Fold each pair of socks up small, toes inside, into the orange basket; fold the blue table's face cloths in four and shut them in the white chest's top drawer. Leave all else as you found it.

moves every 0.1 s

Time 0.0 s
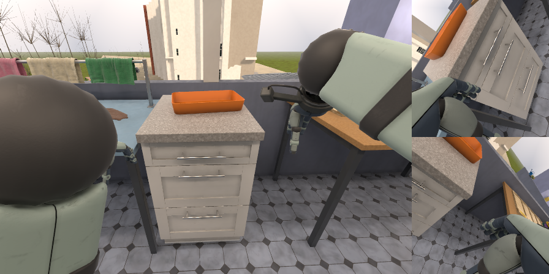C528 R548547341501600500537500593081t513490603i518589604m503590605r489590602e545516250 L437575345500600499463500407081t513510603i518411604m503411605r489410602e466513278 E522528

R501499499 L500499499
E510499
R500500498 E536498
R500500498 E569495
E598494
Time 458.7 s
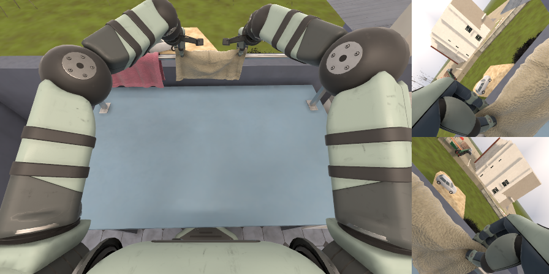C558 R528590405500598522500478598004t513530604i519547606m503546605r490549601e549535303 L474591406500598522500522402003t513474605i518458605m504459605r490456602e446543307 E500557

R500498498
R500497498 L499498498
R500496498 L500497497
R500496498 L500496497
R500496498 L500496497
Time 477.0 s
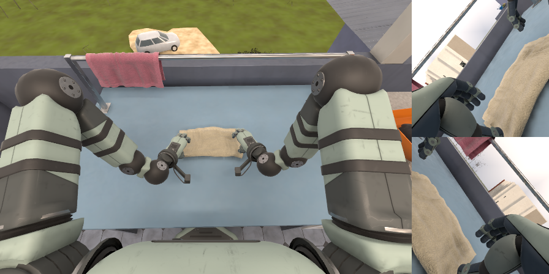C558 R527647340489593536468462587048t512509605i518569605m503570606r490570602e554548308 L476647334511593536468537413048t512491605i518431605m503431605r490430602e426554309 E500557

R494495513495485498500e501484494 L505494505495515501500
R494496513495485498500e497487495 L505496505495515501500
R493497513495485498500 L506497505495515502500
R492498513495484498500 L508498506496516503500
R492498512496484497500 L509499505496517503500
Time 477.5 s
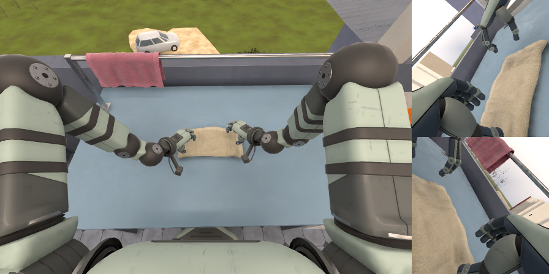C558 R524645347484596523443472577048t512509605i518569605m503570606r490570602e553542306 L479646337517596523443529423048t512491605i518431605m503431605r490430602e424546306 E500557

R490499512497483496500 L509500503496517504500
R489500512497483496500 L509499503497516504500
R489501512497483496500 L511500503497516504500
R488501512497484496500 L512501503497517504500
R487501512497484496500 L513501502497517504500
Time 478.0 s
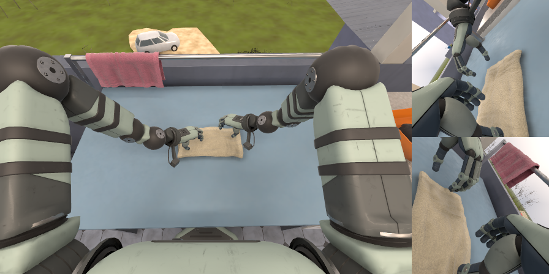C558 R518646354486598513420481557048t512509605i518569605m503570606r490570602e549543307 L485646339515598512420519443048t512491605i518431605m503431605r490430602e429542306 E500557

R487502511497484496500 L513501501497516504500
R487502510497484496500 L514501501497516505500
R486502509497484496500 L514502501497516504500
R486503508497484496500 L513503501497515504500
R486504506498485496500 L513503501497515504500
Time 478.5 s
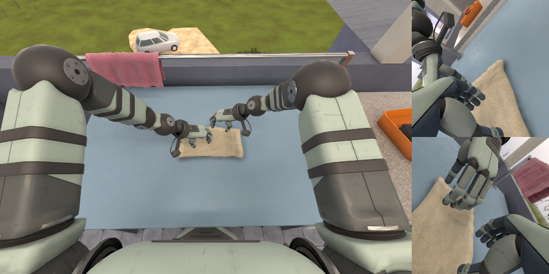C558 R511648359492600504406491532048t512509605i518569605m503570606r490570602e545551309 L492648339509600503406509468048t512491605i518431605m503431605r490430602e437543307 E500557

R484504505499486497500 L514504501498514504500
R483505503499486497500 L515505500499514504500
R482508501499487496500 L515508500500513504500
R482510500500488496500 L514511500500512503500
R486512500500489497500 L510513500500512503500
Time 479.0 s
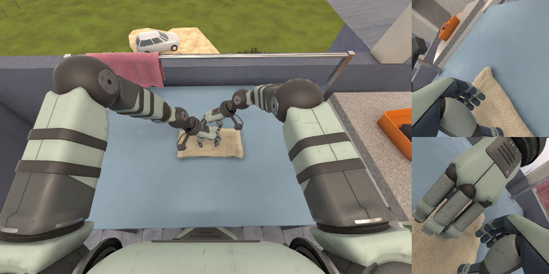C558 R502652361498600501400498508048t512509605i518569605m503570606r490570602e541561311 L499652340502600500400502492048t512491605i518431605m503431605r490430602e447548309 E500557

R491514499500490497500 L507514499499510503500
R496518498500494498500 L503517499500506502500
R499519498 L501519499
R500513498 L500513499
R500504498 L500504499500500500500
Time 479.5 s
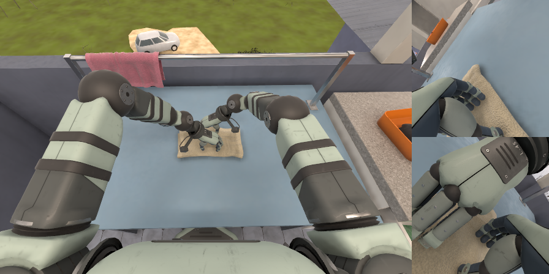C558 R500660361500600500400500500048t512509605i518569605m503570606r490570602e540573311 L500660340500600500400500500048t512491605i518431605m503431605r490430602e450556310 E500557

L499499499
hold
R500499498500499500500
hold
L500500499
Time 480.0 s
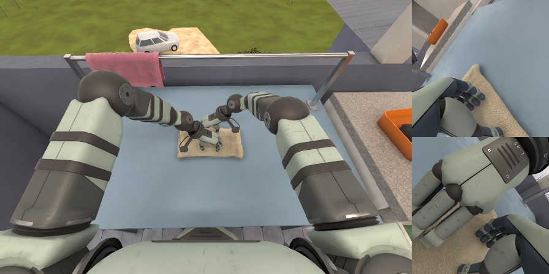C558 R500660361500600500400500500048t512509605i518569605m503570606r490570602e541573311 L500660340500600499400500500048t512491605i518431605m503431605r490430602e450556311 E500557

R500501499 L500501499
R500502498 L500502499
R500502498 L500503499
R500502498 L500503498
R500502498 L500503498
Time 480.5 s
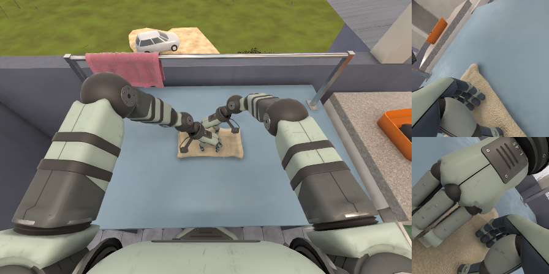C558 R500662361500600500400500500048t512509605i518569605m503570606r490570602e541575311 L500662340500600499400500500048t512491605i518431605m503431605r490430602e450557311 E500557

R500502498 L500502499
R500503498 L500502499
R500503498 L500502499
Rt501500499 L500503499
Ri500501500
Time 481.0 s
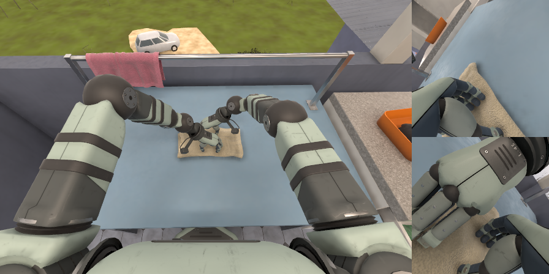C558 R500662362500600501400500499048t512509604i518569605m503570605r490570602e541576312 L500663340500600500400500500048t512492605i518431605m503431605r490430602e451559311 E500557

Lm500499500
Li500499500
hold
Lt501499499
Rt500504501i500497500m500496500r500496500 Lt501497500i500504500m500503500r500504500
R501502498t500506501i500495500m500495500r500495500 Lt500495500i500505500m500505500r500505500
Ri500495500m500495500r500495500 L500502499t500495500i500505500r500505500
R501502498t500505500i500495500m500495500r500495500 Lt500495500i500505500m500505500r500505500
